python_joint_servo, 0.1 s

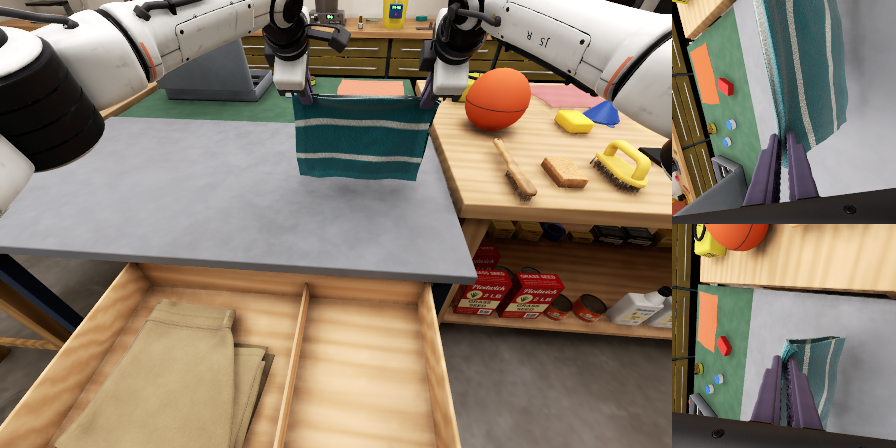R joints 102 8 -91 39 -106 63 125, 793 -122 1099, 69 1 -73, -73 -1 -69, 7. L joints 103 10 -94 41 75 -62 -53, 793 135 1100, 69 1 -72, -72 0 -69, 9. Torso joints 347. Base. Head 6 43. Camera 153 8 1321, 73 7 -68, 10 -100 0
right.servo_j([1.779, 0.134, -1.587, 0.678, -1.858, 1.092, 2.177])
right.gripper.move(0.007)
left.servo_j([1.799, 0.167, -1.643, 0.718, 1.310, -1.079, -0.931])
left.gripper.move(0.009)
torso.move(0.347)
base.move(0.000, 0.000, 0.000)
head.move(0.098, 0.750)

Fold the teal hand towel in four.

right.servo_j([1.780, 0.148, -1.597, 0.714, -1.877, 1.084, 2.217])
right.gripper.move(0.005)
left.servo_j([1.797, 0.170, -1.646, 0.726, 1.303, -1.073, -0.923])
head.move(0.100, 0.750)
